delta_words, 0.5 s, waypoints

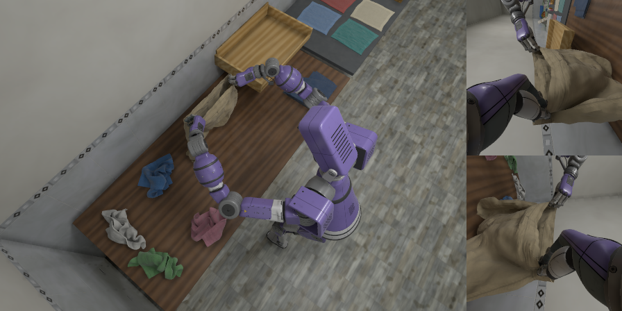R 19 1156 939, -62 62 48, -70 -14 -70, 0, tips 16 40 125, 23 52 126, 4 49 125, -12 46 121. L -183 1155 679, -62 63 48, -51 15 -85, 0, tips 15 -43 125, 22 -52 126, 3 -49 126, -12 -46 121. Base. Camera 1583, 2 91 41, 100 -2 0

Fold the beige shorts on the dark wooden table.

R right 55 down 67 near 41 tipnear 1 ccw 3 tipright 5t503534483i496478490m501493495r500498499 L right 53 down 66 near 44 tipnear 5 cw 3 tipright 2t504465483i496524488m502509495r500502499 B500500500
